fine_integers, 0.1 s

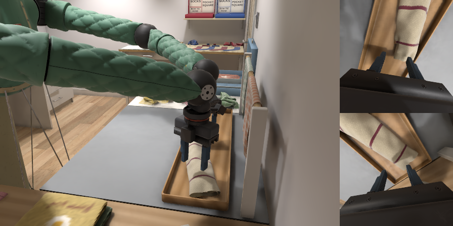R 863 -424 93, -2 1 -100, 83 -56 -2, 53. L 887 -199 71, -1 -13 -99, -100 -8 2, 57. Base. Camera 875 -1063 494, -11 92 -38, 99 12 -1
86318,-42385,9265,-27581,-14703,296,5338,88650,-19902,7076,22346,-20540,1279,5677,0,0,0

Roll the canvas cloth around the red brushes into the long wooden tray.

86683,-42965,8752,-26296,-16956,188,5838,87716,-19698,6794,22846,-20635,763,6077,2,3,-1
